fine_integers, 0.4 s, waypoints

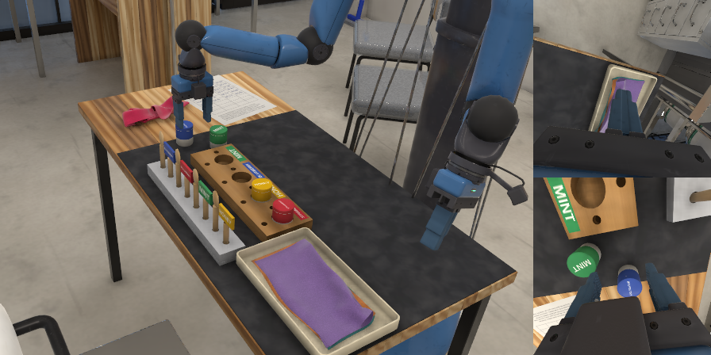R 476 -343 95, -1 0 -100, 100 -4 -1, 67. L 412 384 188, 40 6 -91, 90 12 41, 0. Base. Camera 1084 809 790, -50 -67 -56, -82 57 6
47639,-34343,9478,-22627,-21691,17,6743,41162,38383,18830,18636,21299,4564,0,0,0,0

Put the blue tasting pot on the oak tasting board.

47846,-38259,8624,-22704,-21736,-31,6743,41172,38388,18820,18654,21320,4532,0,36,5,8
